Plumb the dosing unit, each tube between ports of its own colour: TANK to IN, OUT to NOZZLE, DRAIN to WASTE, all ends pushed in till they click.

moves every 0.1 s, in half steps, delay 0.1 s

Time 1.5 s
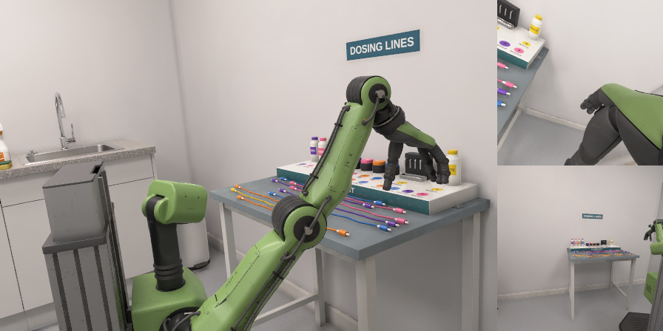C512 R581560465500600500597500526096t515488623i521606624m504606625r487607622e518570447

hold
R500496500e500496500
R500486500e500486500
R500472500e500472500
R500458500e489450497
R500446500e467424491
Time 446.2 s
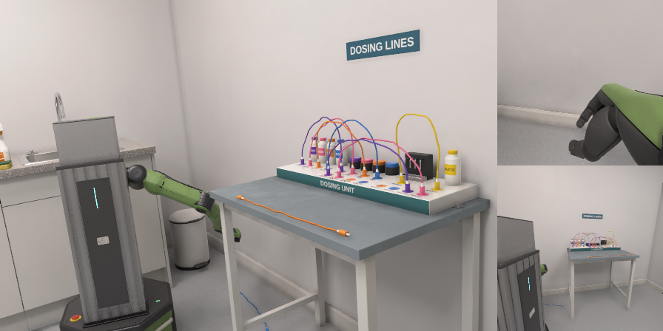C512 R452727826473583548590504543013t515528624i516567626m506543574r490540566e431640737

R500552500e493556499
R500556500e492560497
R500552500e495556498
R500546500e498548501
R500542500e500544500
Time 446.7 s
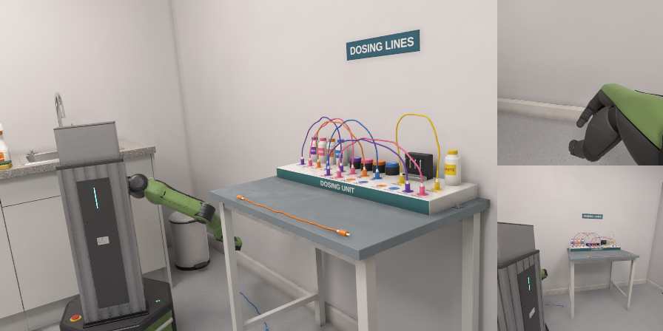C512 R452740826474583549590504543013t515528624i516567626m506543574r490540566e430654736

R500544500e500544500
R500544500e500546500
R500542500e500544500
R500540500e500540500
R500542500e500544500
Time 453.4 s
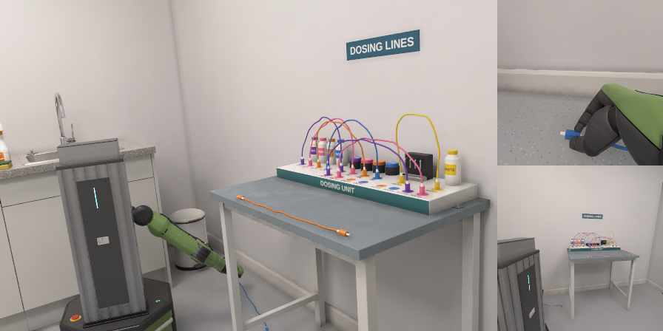C512 R449783835474580554589499545003t515532625i516556626m507545563r490543557e418702743

R500456500e500456500
R500454500e500456500
R500456500e500456500
R500458500e498458501
R500456500e500458500
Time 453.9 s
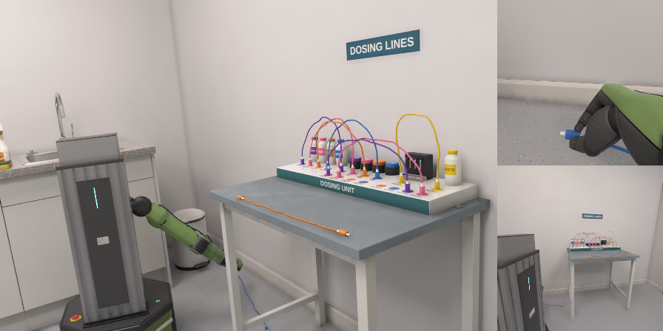C512 R449772835474580554589499545003t515532625i516556626m507545563r490543557e418691743

R500458500e498458501
R500456500e502456499
R500460500t503509497m500500501e498460501
R500456500e502456499
R500456500e500456500
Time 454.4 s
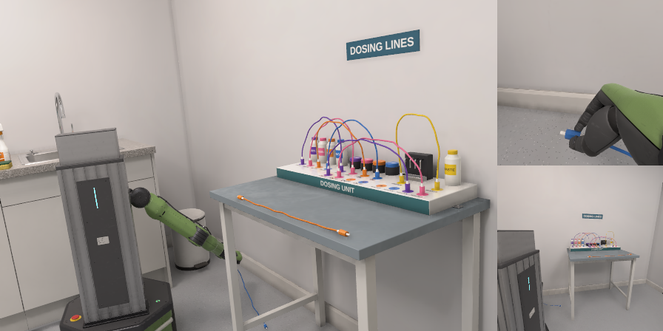C512 R449761835474580554589499545003t517532625i516556626m507545564r490543557e418680743

R500456500e500456500
R500458500e498458501
R499460498e498458501
R500454500e502454499
R500454500t500509498e502456499
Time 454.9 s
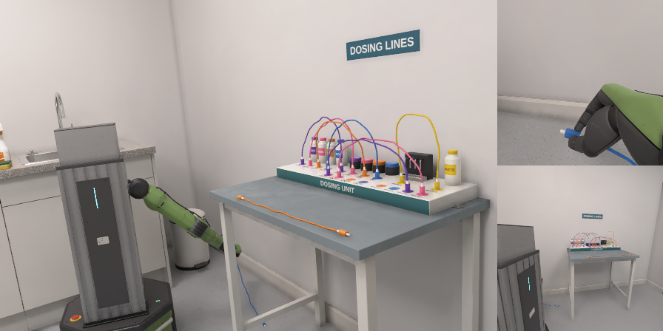C512 R449750835474580554589499545003t517532624i516556626m507545564r490543557e418669743

R500456500e500456500
R499460498e498458501
R498456501e500456500
R498456501e500456500
R500454500e502454499
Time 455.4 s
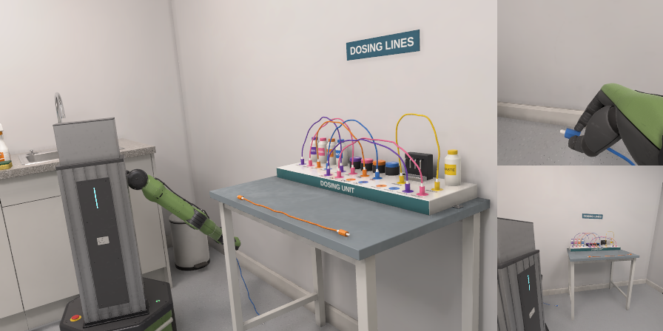C512 R449738835474580554589499545003t517532625i516556626m507545564r490543557e418658743

R502456499e500456500
R500456500e500456500
R500456500e500456500
R498456501e500456500
R500456500e500456500
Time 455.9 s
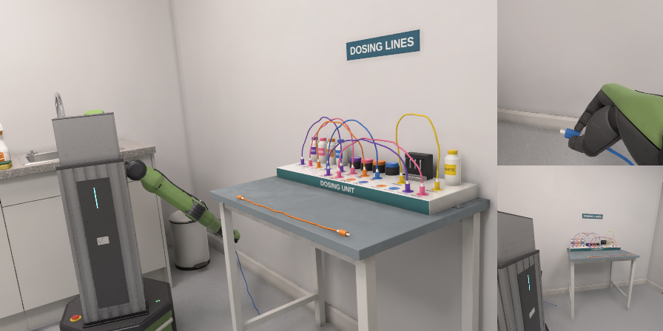C512 R449727835474580554589499545003t517532625i516556626m507545564r490543557e418646743

R500458500e500458500
R500460500e500460500
R500460500e498460501
R500458500e500458500
R499458498e500458500
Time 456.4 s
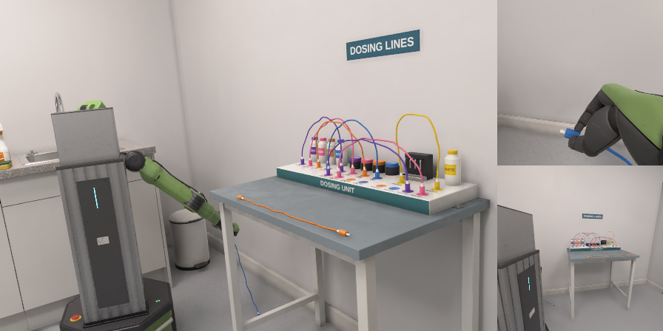C512 R450717835474580554589498545003t517532625i516556626m507545564r490543557e418636743

R499458498e500458500
R500456500e500456500
R500458500e498458501
R500462500e495462504
R500470500t499509497e490468507
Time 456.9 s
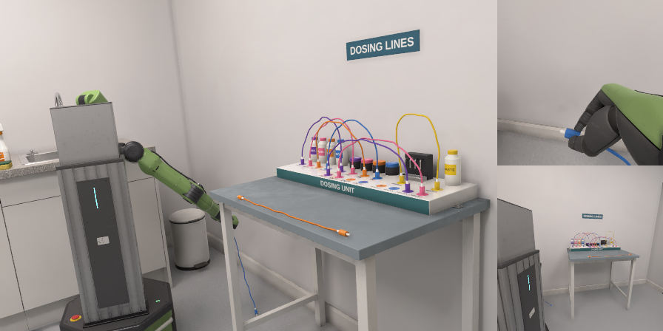C512 R450706835474580554589498545003t517532625i516556626m507545564r490543557e417625743

R498478501e494476505
R498484501e498484501
hold
hold
hold
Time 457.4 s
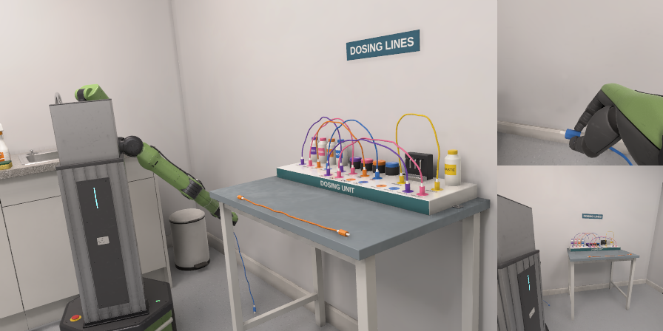C512 R449703835474580554589499545003t516532624i516557626m507545564r490543557e416622744

hold
hold
hold
hold
hold
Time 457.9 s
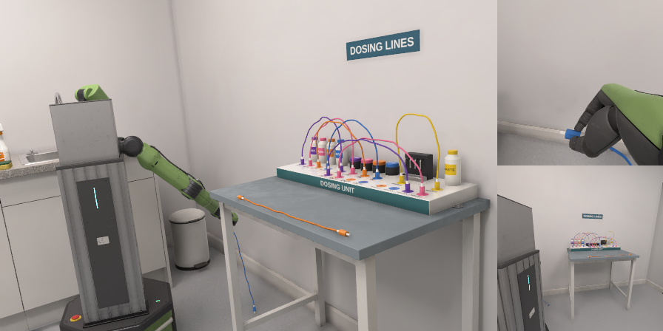C512 R449703835474580554589498545003t516532624i516557626m507545564r490543557e417621744

R500498500
R500494500t501508498i501491497e500494500
R500484500e500484500
R500474500e500474500
R500466500e500466500
R499460498e502460499
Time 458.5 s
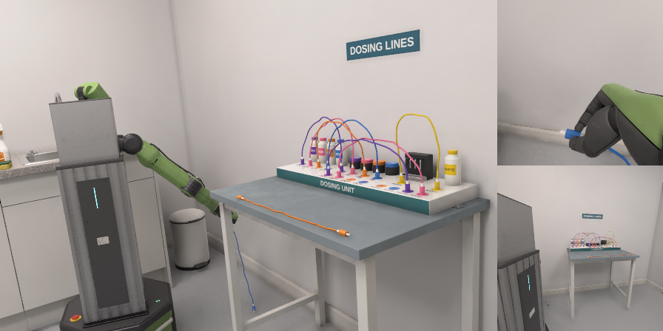C512 R449698835475580554589498545003t516532624i516556626m507545564r490543557e417617744

R500450500e505452496
R500444500e508448494
R500448500e506450495
R499454498e503454496
R499458498e500456500
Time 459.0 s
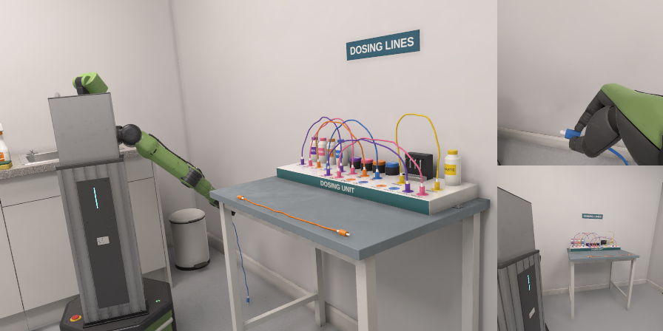C512 R449685835474580554589499545003t516532624i516556626m507545564r490543557e418605743

R500456500e500456500
R500458500e498458501
R498456501e500456500
R500458500e500456500
R500458500e500458500
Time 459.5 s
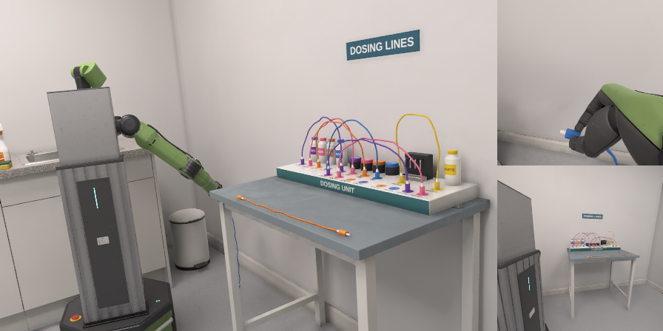C512 R449674835474580554589499545003t516532625i516556626m507545564r490543557e418593743

R499460498e500460500
R498456501e502456499
R500456500e502456499
R500458500e500458500
R499460498e498460501
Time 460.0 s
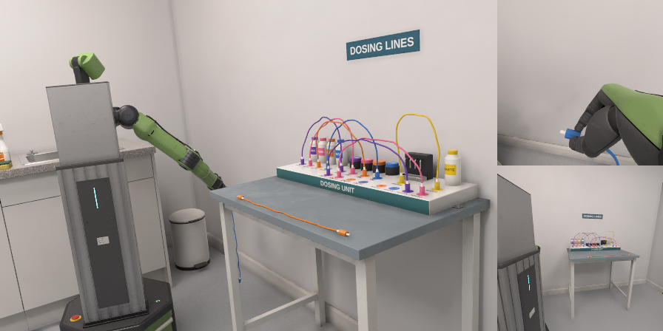C512 R449664835474580554589499545003t516532625i516556626m507545564r490543557e418583743

R500458500e498458501
R500456500e500456500
R500456500e502456499
R500458500e500458500
R500458500e500458500
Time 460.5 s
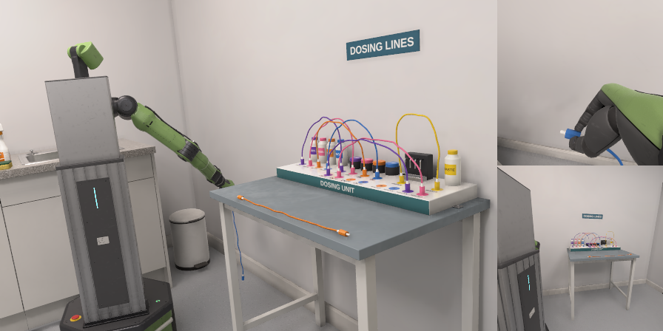C512 R450653835474580554589499545003t516532625i516556626m507545564r490543557e418572743

R497458499e498458501
R497454499e500454500
R500454500e500454500
R500454500e502456499
R500460500e498460501
